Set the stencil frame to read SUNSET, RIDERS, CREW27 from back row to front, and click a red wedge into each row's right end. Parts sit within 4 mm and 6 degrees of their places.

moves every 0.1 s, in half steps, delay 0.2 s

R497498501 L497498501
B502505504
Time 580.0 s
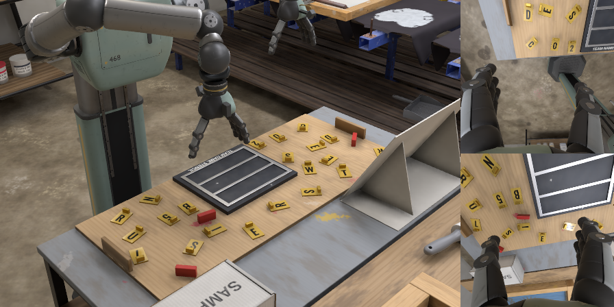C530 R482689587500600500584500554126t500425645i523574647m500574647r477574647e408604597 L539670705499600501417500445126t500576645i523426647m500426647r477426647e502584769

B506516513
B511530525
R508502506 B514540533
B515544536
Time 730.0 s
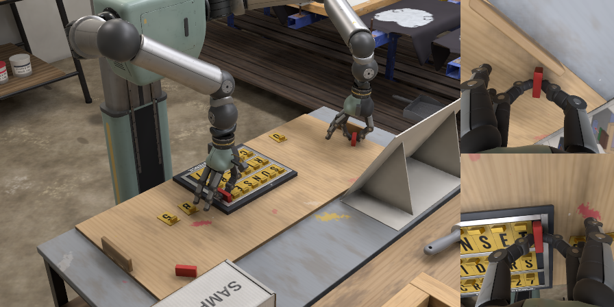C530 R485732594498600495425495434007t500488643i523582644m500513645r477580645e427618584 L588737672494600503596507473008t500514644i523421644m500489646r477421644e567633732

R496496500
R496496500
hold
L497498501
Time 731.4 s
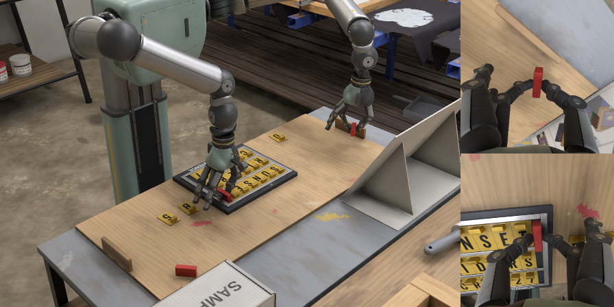C530 R484732594498600495425495435013t500485644i523582644m500515646r477580645e426618584 L585725670494600503597507476008t500514644i523422645m500489646r477422645e566627733

R496468498500502500500t500494501i500515489m500504501r500513492 L386496441500474500500e495500451
R494466490500512500500i500511492r500510492 L380498435500472500500e493504441
R492468476500526500500i500507494r500509493 L377498434500470500500e486492429
R486478455500544500500r500509492 L375498433500470500500e479484419
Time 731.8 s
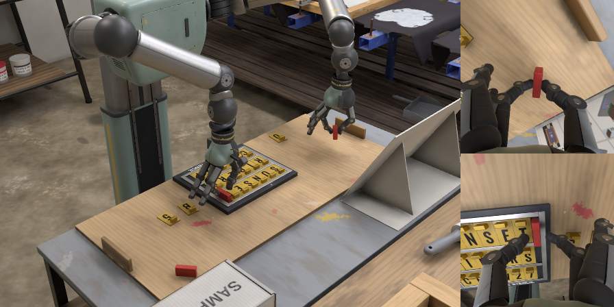C530 R484726594497600495423495436028t500476645i523596634m500522646r477594637e424614584 L565724658494600502600506493008t500514644i523422645m500489646r477422645e565627724

R478488434500562500500 L377498434500470500500e475492414
R471496417502578501500r500504496 L375498433499468502500e470506410
R469500412502586501500r500502498 L378498435500470500500e466510410
R469500407500592500500 L377498434500470500500e455504405
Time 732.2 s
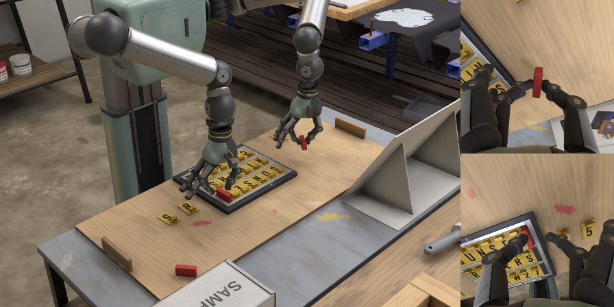C530 R481722582496600497405495469029t500476645i523602630m500522647r477598633e418616581 L538724644495600501599505516008t500514644i523422645m500489646r477422645e560626706

R468498405498594499500r500505495 L377498434500470500500e440490402
R467498408500592500500 L380498435500470500500e434494406
R467498407499594502500 L377498436499468502500e427508407
R470500410499592502500 L383500439499470502500e424518414
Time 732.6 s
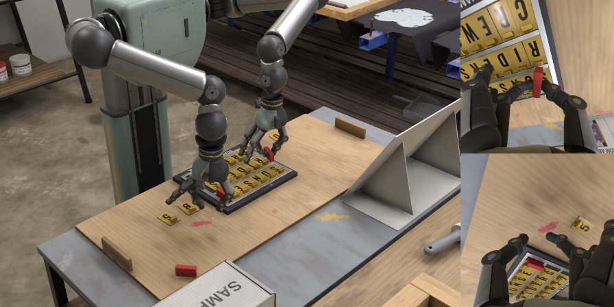C530 R474722561495600502408495538029t500476645i523602629m500522647r477597634e411621578 L512724628496600500593504538008t500514644i523422645m500489646r477422645e547625685

R471498408498592499500 L386502438498472499500e417518420
R470500410498590499500 L395508445498474499500e410510428
R469502412497590501500 L408512456498478499500e417504442
R475506423497580501500 L436514467497484501500e439506462
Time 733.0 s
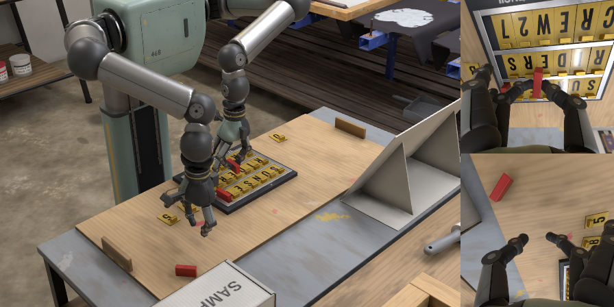C530 R468722540498600505455494589029t500476645i523602629m500522647r477598633e411628576 L486725614496600499582503557008t500514644i523422645m500489646r477422645e529627667

R480512439497566501500 L464514483499490502500
R488516461497544501500 L485512495
R493518479497526501500 L496510500
R496514494498512499500 L498506504
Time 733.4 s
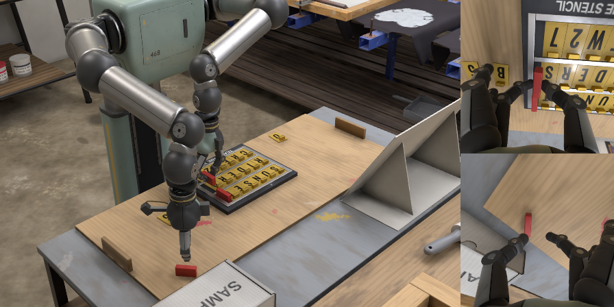C530 R462725524500600506509494599029t500476645i523602629m500522647r477598633e418635577 L474728607497600499575503566008t500514644i523422645m500489646r477422645e520629661

R497510501 L500502504
R498506504
hold
hold
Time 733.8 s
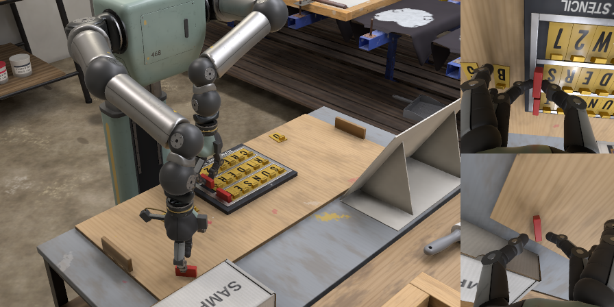C530 R462728521501600506517494598029t500476645i523602629m500522647r477598633e419638577 L473729607496600499575504566008t500514644i523422645m500489646r477422645e519630661

hold
hold
hold
hold
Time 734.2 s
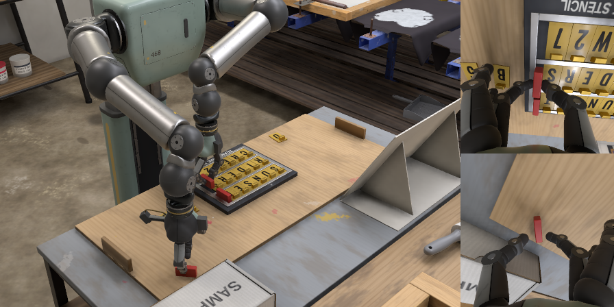C530 R462729521501600505517495598029t500476645i523602629m500522647r477598633e419638577 L473729607496600499575504566008t500514644i523422645m500489646r477422645e520630661

hold
R498496508 L500498504
R499496511 L502498505
L502498505
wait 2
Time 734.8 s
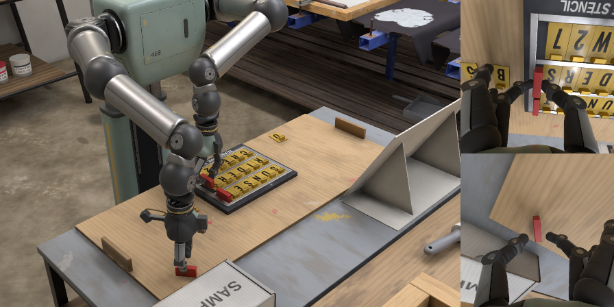C530 R462728522501600505517494598029t500476645i523602629m500522647r477598633e418638577 L474729607496600499575504566008t500514644i523422645m500489646r477422645e520630661

hold
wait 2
R497512505t500504500m500496500 L503506504496498503500
R497524505t500505500m500494500 L504510502493496505500
R499526506t500505500 L504510500494498504500
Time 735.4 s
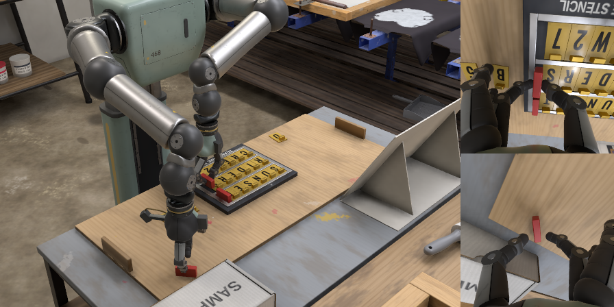C530 R462730522501600505517495598028t500476645i523602629m500522647r477598633e418638577 L474730607496600498575505566008t500514644i523422645m500489646r477422645e521630662

R499520506t500505500m500494500 L502508501
R497512505t500505500m500494500 L498508504
R497504505500500500500t500505500m500494500 L498508504
Rt500505500m500494500 L498508504
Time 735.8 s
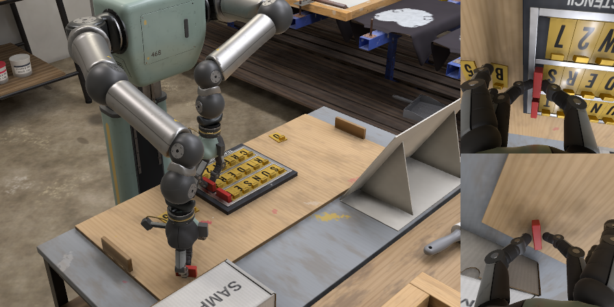C530 R462735522501600505517495598015t500482645i523602629m500515647r477598633e419641577 L474732607494600495574508566008t500514644i523422645m500489646r477422645e523632662

Rt500501500m500497499 L501508503
Rt500508497i500498502m500486494r500503497 L501512503
R498500504t500515493i500494505m500475487r500500499 L499516502
Rt500521490m500469482r500497502 L499520502
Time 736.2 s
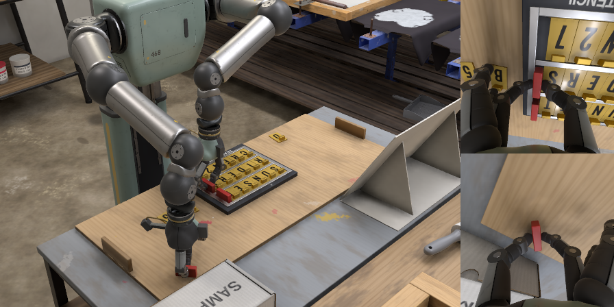C530 R462735522501600505517494598010t500484645i523602630m500512647r477598633e419642577 L474733607494600495574508566007t500513644i523422645m500488646r477422645e523633662

Rt500520490i500494505m500471483r500496503 L501524503
Rt500521490i500494505m500470482r500497502
Ri500493505r500498501
Ri500493505
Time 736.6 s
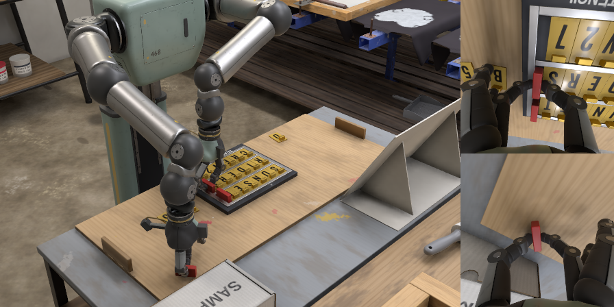C530 R462735522501600505517494598008t500485644i523595635m500511646r477590639e420642577 L474734607494600494574508566007t500513643i523422645m500488645r477422645e523633662

hold
Ri500495503r500503498
hold
R502498501
Ri500497502
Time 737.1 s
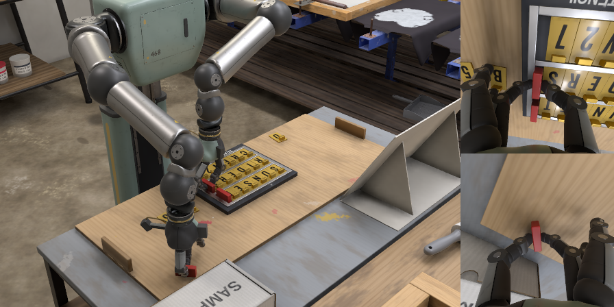C530 R462735522501600505517494598008t500486644i523587641m500511646r477585642e420642577 L474734607494600495574508566007t500513643i523422645m500488645r477422645e523634662

hold
R499500502
hold
Ri500501499
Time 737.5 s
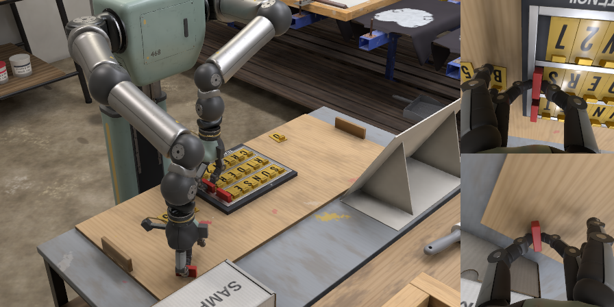C530 R462735522501600505517494598008t500486644i523584643m500511646r477586642e420642577 L474734607494600495574508566007t500513643i523422645m500488645r477422645e523634662

L498516504
L498508504
Ri500498501 L499502502
L499496502
L498494504
